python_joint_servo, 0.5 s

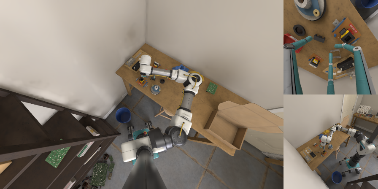R joints 100 44 -91 108 79 -94 14, 650 -212 103, 18 -15 -97, 64 77 0, 69, tips 0 -79 200, 19 11 199, -19 11 200. Torso joints 263. Base. Head -14 69. Camera 132 -20 961, 35 -9 -93, -25 -97 0
arm.servo_j([1.746, 0.763, -1.587, 1.892, 1.385, -1.642, 0.241])
arm.gripper.move(0.069)
arm.move_thumb(0.000, -0.079, 0.200)
arm.move_index(0.019, 0.011, 0.199)
arm.move_middle(-0.019, 0.011, 0.200)
torso.move(0.263)
base.move(0.000, 0.000, 0.000)
head.move(-0.252, 1.201)

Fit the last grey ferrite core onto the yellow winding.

arm.servo_j([1.683, 0.871, -1.611, 1.911, 1.321, -1.533, 0.011])
